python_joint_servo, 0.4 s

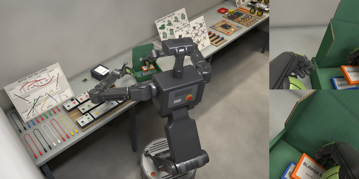R joints 89 18 -93 100 52 -82 84, 514 6 945, -1 -1 -100, 100 2 -1, 51, tips 16 18 124, 21 84 126, 4 84 125, -13 84 122, -27 81 109. L joints 67 67 -80 115 69 -25 76, 490 146 955, 1 -78 -62, -100 -6 7, 66, tips 15 -6 124, 21 -88 125, 4 -88 125, -12 -88 122, -26 -87 110. Torso joints 409. Base. Camera -948 605 2212, 68 -22 -69, -34 -94 -3
right.servo_j([1.547, 0.312, -1.622, 1.738, 0.903, -1.434, 1.467])
right.gripper.move(0.051)
right.move_thumb(0.016, 0.018, 0.124)
right.move_index(0.021, 0.084, 0.126)
right.move_middle(0.004, 0.084, 0.125)
right.move_ring(-0.013, 0.084, 0.122)
right.move_little(-0.027, 0.081, 0.109)
left.servo_j([1.161, 1.165, -1.403, 2.002, 1.205, -0.445, 1.333])
left.gripper.move(0.066)
left.move_thumb(0.015, -0.006, 0.124)
left.move_index(0.021, -0.088, 0.125)
left.move_middle(0.004, -0.088, 0.125)
left.move_ring(-0.012, -0.088, 0.122)
left.move_little(-0.026, -0.087, 0.110)
torso.move(0.409)
base.move(0.000, 0.000, 0.000)

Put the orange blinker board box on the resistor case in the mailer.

right.servo_j([1.538, 0.292, -1.624, 1.710, 0.891, -1.424, 1.465])
right.gripper.move(0.037)
right.move_thumb(0.016, 0.031, 0.122)
right.move_index(0.021, 0.077, 0.125)
right.move_middle(0.005, 0.079, 0.125)
right.move_ring(-0.013, 0.082, 0.122)
right.move_little(-0.027, 0.082, 0.109)
left.servo_j([1.156, 1.174, -1.413, 1.974, 1.274, -0.396, 1.272])
left.move_thumb(0.015, -0.007, 0.124)
left.move_little(-0.027, -0.090, 0.109)
